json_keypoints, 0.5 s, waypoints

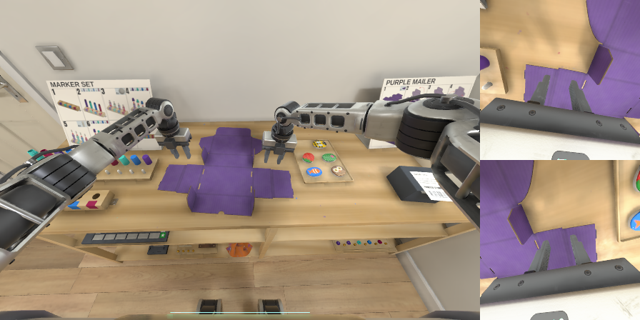R 535 -127 869, 1 6 -100, -7 -100 -7, 40. L 560 232 869, 0 -6 -100, -7 -100 6, 39. Base. Head 0 49. Camera 119 0 1341, 66 0 -75, 0 -100 0
{"right": {"points": [533.9, -135.2, 988.9, 537.5, -97.7, 871.1, 533.1, -157.2, 867.2]}, "left": {"points": [560.4, 239.6, 989.0, 558.3, 202.8, 871.1, 562.5, 261.4, 867.4]}, "base": [0.0, 0.0, 0.000], "head": [0.001, 0.848]}

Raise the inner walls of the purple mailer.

{"right": {"points": [469.8, -189.3, 974.8, 473.8, -138.8, 857.8, 467.5, -224.2, 852.2]}, "left": {"points": [504.9, 302.7, 973.8, 501.4, 252.2, 856.8, 507.5, 337.8, 851.3]}}
